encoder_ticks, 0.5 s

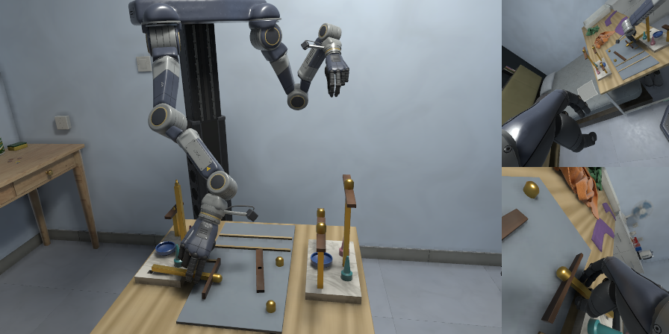R joints 20 42 -56 26 -9 -57 69, 566 -374 32, -23 -25 -94, 72 -69 1, 28, tips 15 25 124, 24 68 126, 6 68 125, -10 41 66, -21 39 59. L joints 83 34 -39 124 67 -115 -27, 331 331 391, -1 0 -100, -87 50 1, 37, tips 15 -21 125, 23 -73 125, 6 -72 125, -10 -40 66, -22 -39 59. Torso joints 740. Base. Camera 1321 -655 605, -80 49 -34, 54 84 -5
2276,2525,1411,2346,1941,1403,2837,28,15,25,124,24,68,126,6,68,125,-10,41,66,-21,39,59,2998,2437,1608,3456,2811,735,1738,37,15,-21,125,23,-73,125,6,-72,125,-10,-40,66,-22,-39,59,740,0,0,2048

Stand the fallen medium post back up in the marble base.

2274,2524,1411,2343,1941,1405,2839,12,15,33,124,24,58,126,6,59,125,-10,41,65,-22,39,59,2997,2437,1608,3456,2811,735,1738,37,15,-21,125,23,-72,125,6,-72,125,-10,-40,66,-21,-39,59,740,0,0,2048
